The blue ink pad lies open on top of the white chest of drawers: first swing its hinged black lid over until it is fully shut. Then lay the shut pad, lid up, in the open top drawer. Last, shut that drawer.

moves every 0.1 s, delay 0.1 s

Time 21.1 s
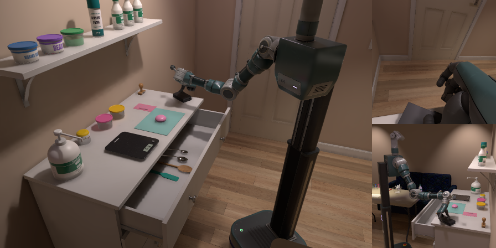C531 R499687669480591537578492562033t515513610i516581611m506543574r490540566l479539559e561651594

Re499497505
hold
R502499500
hold
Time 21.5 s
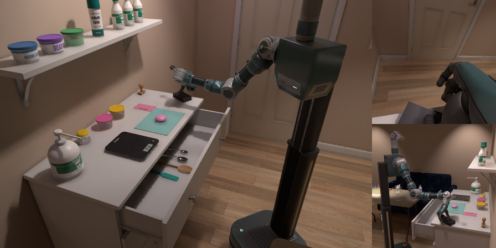C531 R499687669481591537578491562033t515513610i516581611m506543574r490540566l479539559e562651595

R503501500
R504503501
R503504500
R502504500
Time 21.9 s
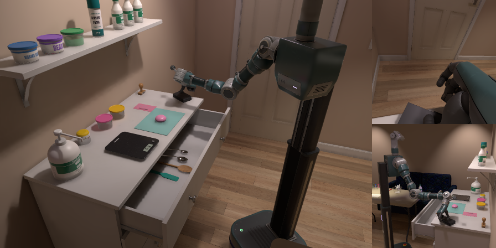C531 R499688669481591537578492561033t515513610i516581611m506543574r490540566l479539559e562651595

R502504499
R502505499
R501507500
R501508500
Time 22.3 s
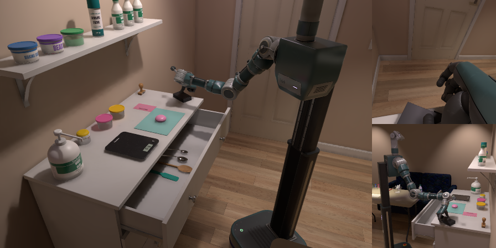C531 R499689669480591537578492562033t516514609i516581611m506543574r490540566l479539559e562651595

R501507499
R502508499t499498502
R502506500
R502503500
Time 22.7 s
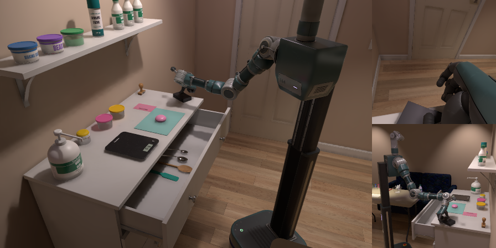C531 R499690669480591537578492562032t517515608i516581611m506543574r490540566l479539559e562651595

R501500500t497497503
R501498499t497497503
R502497499t497497503
R502496498
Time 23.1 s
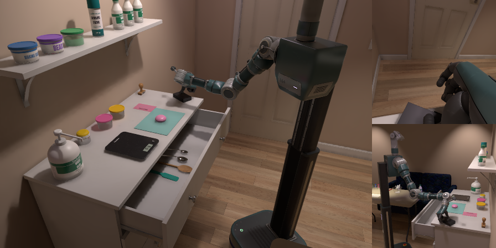C531 R499689670480591537578492562033t515514610i516581611m506543574r490540566l479539559e562651595

R502495498t498498501
R501494497t499499500
R501493497t501501499
R501493497t502502498
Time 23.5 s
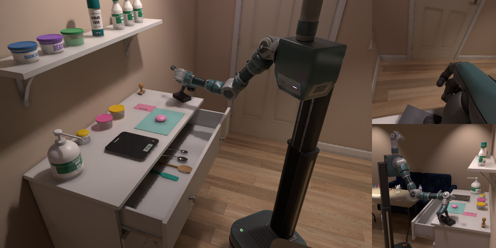C531 R499688669481591537578492561035t513511611i516581611m506543574r490540566l479539559e562651595

R502494497
R502494496
R501494496
R501494497
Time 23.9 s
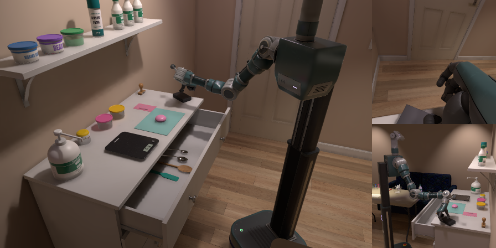C531 R499685668481591537578492561033t515513609i516581611m506543574r490540566l479539559e562652595

R501494497
R501496495501500501500
R501498494
R502499493501500502500
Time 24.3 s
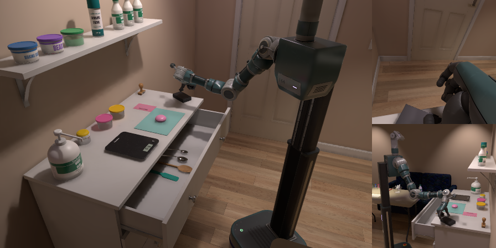C531 R499683667480591537578492561033t515513609i516581611m506543574r490540566l479539559e562652594

R501498493
R501498494500500502500
R501498494501499502500
R501499494501499502500
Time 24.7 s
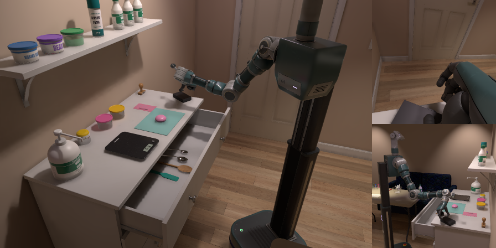C531 R499683664478590538579493561033t515513609i516581611m506543574r490540566l479539559e563653592

R501499493501500502500
R501498494
R501499494500500502500
R501498494501500502500
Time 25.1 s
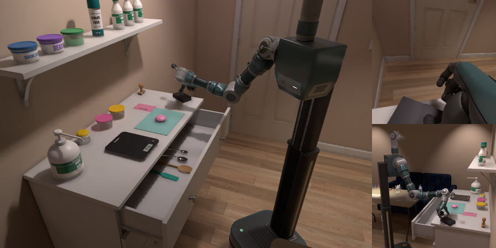C531 R499683662476589539578494562033t515513609i516581611m506543574r490540566l479539559e565655591

R501498493501500502500
R501499493501500502500
R501499494501500502500
R501498494501500502500
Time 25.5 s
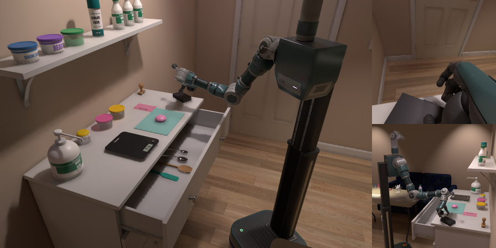C531 R498682659473588540579496562033t515513609i516581611m506543574r490540566l479539559e566656589

R501499494500500502500
R501499494500500502500
R501499494
R501499493501500501500
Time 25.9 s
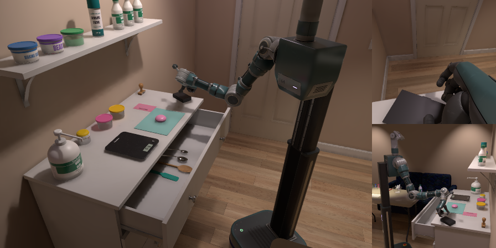C531 R498682657470586541579498562033t515513609i516581611m506543574r490540566l479539559e567657587

R501499493501500502500
R501499494
R501500494500500501500
R501500493501500502500
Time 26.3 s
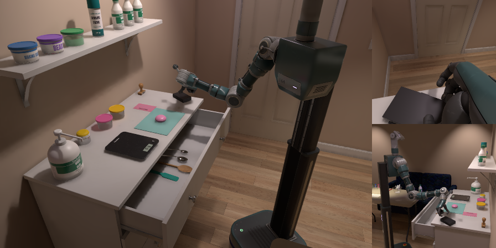C531 R498682654469585542579499562033t515513609i516581611m506543574r490540566l479539559e568658586

R501499493
R501499494
R501499494500500502500
R501499494
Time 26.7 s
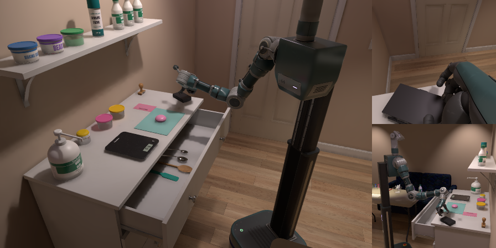C531 R498682652467585542579500562033t515513609i516581611m506543574r490540566l479539559e568659584

R501499495501500501500
R501499497
hold
hold
